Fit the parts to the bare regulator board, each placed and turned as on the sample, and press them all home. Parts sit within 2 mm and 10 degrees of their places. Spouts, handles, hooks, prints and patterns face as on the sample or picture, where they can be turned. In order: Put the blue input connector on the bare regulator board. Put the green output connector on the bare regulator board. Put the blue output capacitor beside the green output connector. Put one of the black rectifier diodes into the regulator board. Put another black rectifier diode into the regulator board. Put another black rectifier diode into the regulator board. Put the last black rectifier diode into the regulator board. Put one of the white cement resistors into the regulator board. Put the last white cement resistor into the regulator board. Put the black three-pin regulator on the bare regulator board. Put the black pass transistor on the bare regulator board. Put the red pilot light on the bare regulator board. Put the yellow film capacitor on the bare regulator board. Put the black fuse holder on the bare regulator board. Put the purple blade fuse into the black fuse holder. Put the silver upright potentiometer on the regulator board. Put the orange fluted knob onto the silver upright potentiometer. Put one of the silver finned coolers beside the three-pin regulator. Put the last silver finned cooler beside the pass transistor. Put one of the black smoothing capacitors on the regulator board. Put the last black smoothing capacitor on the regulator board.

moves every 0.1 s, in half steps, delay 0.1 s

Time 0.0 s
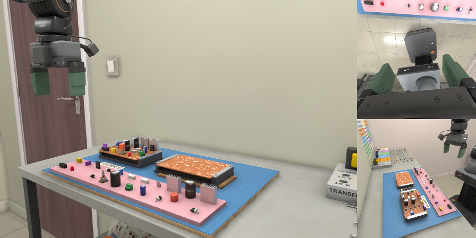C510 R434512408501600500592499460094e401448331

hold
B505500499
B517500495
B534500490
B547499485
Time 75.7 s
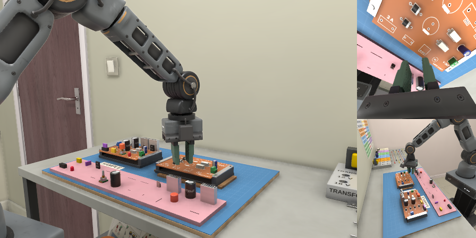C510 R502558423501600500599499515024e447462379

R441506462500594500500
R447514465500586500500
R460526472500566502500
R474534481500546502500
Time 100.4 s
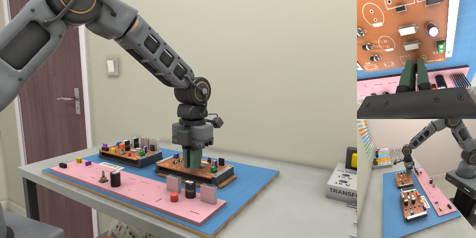C510 R511562424500600500580500440008e453467381

hold
hold
R500500502
hold
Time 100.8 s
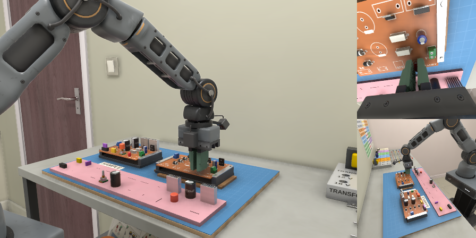C510 R514562423501600500580499440008e454468382

R500502502
R500504502
R500506502
R500510502
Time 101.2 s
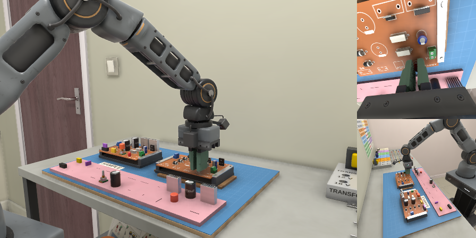C510 R514562423501600499580499440008e454469382

R500516502
R500524502
R500530502
R500534502
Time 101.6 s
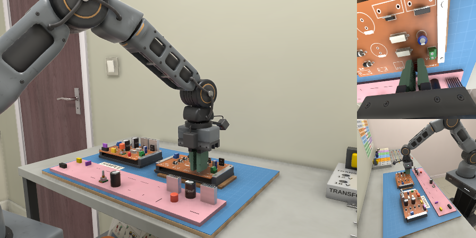C510 R514563423501600500580499440008e454469382

R500536502
hold
hold
hold
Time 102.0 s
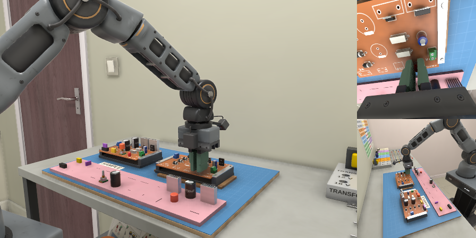C510 R514563424502600500580499440008e455469382

R498530500498476502500
R498526500498462502500
R498524498500492502500
R500522498500538502500
